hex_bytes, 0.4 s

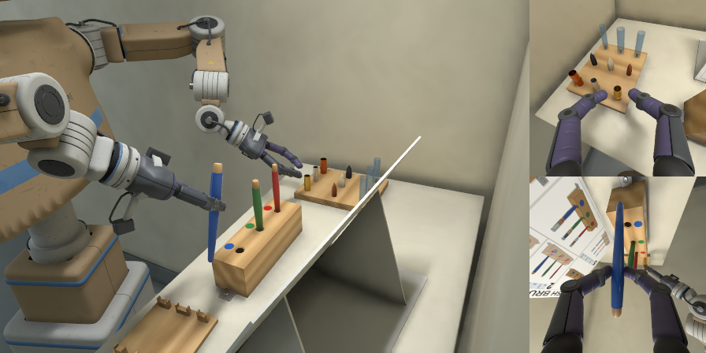R -106 325 536, 65 65 40, -61 13 78, 12, tips 0 -14 145, 0 14 145. L 44 433 848, 82 57 -9, -11 0 -99, 30, tips 0 24 146, 0 -23 146. Base. Camera 509, -3 47 88, 100 7 0

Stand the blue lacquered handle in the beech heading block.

7438319307BB491970FFF800800800800800800801805802800800800C0B800800800800800800800800800
